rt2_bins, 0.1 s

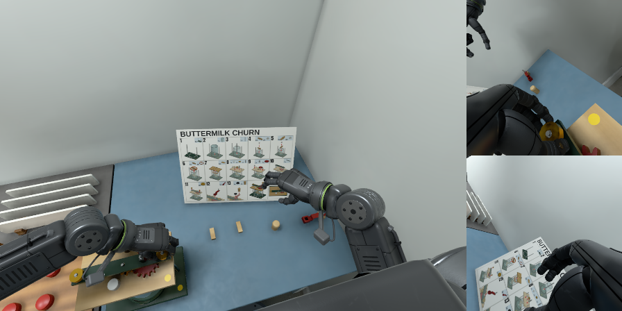R 364 -189 308, 35 24 -91, 74 52 42, 42, tips 13 12 105, 20 67 106, 5 66 105, -8 34 55, -18 33 50. L 315 116 225, 0 1 -100, 5 100 1, 22, tips 22 -21 104, 20 -57 105, 4 -55 105, -8 -35 49, -19 -34 44. Base. Camera 125 -18 808, 60 -15 -79, -25 -97 0

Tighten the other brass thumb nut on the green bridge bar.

0 128 128 128 128 128 128 123 128 128 128 128 128 128 128 128 128 128 128 128 128 128 128 128 129 128 129 128 159 173 128 129 128 128 127 128 128 126 128 128 128 128 128 128 128 128 128 128
